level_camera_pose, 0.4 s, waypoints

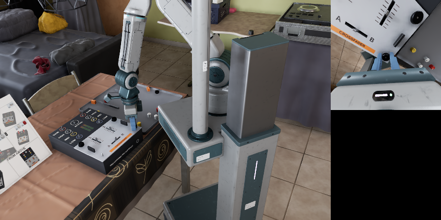R -178 748 1006, 0 100 0, -10 0 99, 22. Base. Camera 842, -3 56 83, 100 6 0
R456687502500600500490500599022 B500500500

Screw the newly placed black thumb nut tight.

R456687502500600501568500573000 B500500499
